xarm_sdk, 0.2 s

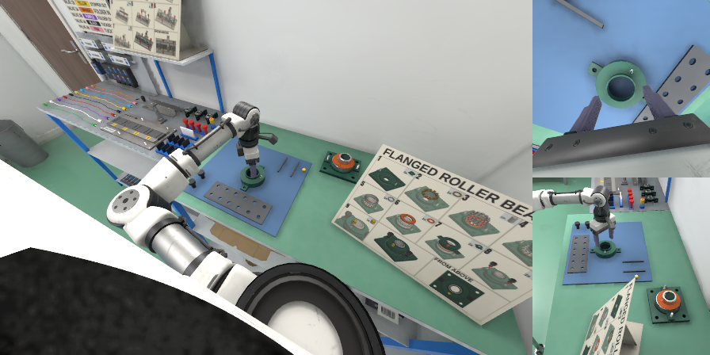R 649 296 929, 1 0 -100, -77 -63 0, 74. Base. Head 26 50. Camera 239 34 1438, 58 28 -77, 44 -90 0
arm.set_servo_cartesian([649.2, 296.4, 929.2, -179.8, -0.4, -50.7])
arm.set_gripper_position(568)
base.move(0.0, 0.0, 0.0)
head.move(25.8, 49.9)

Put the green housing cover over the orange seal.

arm.set_servo_cartesian([649.5, 295.8, 925.3, -179.8, -0.4, -50.7])
base.move(-0.2, 0.1, 0.0)
head.move(25.7, 49.9)
